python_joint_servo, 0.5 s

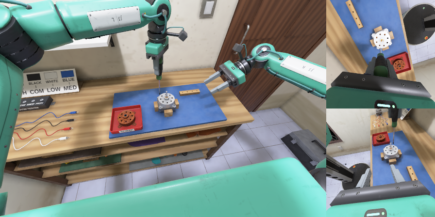R joints 78 77 -75 108 -42 68 -68, 508 -295 201, -1 82 -58, 100 0 0, 58. L joints 110 5 -97 76 -70 90 -53, 597 -78 252, 0 0 -100, -85 53 0, 29. Torso joints 562. Base. Head -10 50. Camera 131 -16 548, 63 -11 -77, -17 -98 0
right.servo_j([1.359, 1.343, -1.318, 1.889, -0.741, 1.180, -1.192])
right.gripper.move(0.058)
left.servo_j([1.914, 0.088, -1.686, 1.325, -1.217, 1.572, -0.917])
left.gripper.move(0.029)
torso.move(0.562)
base.move(0.000, 0.000, 0.000)
head.move(-0.175, 0.871)

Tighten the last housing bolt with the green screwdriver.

left.servo_j([2.037, 0.093, -1.793, 1.476, -1.091, 1.452, 0.298])
left.gripper.move(0.000)
